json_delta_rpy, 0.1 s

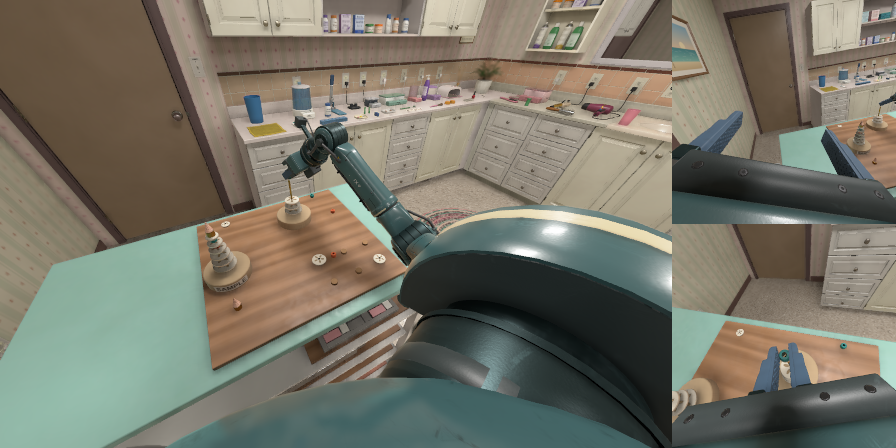R 628 -371 1050, 75 14 -65, 18 -98 0, 14. L 338 367 1315, 93 -35 -7, -35 -86 -38, 110. Base. Head -43 40. Camera 91 -58 1362, 56 -52 -64, -68 -73 0

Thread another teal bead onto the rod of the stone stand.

{"right": {"position": {"x": -0.2, "y": 0.3, "z": -3.0}, "grip": 0.10}}
